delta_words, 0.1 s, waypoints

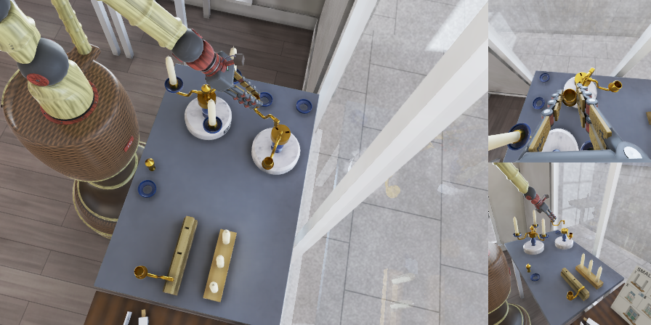R 75 973 633, 66 75 -5, -8 0 -100, 29. Camera 1247, 4 92 39, 100 -5 0

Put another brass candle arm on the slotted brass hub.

R right 21 down 41 away 36 cw 6 close 11
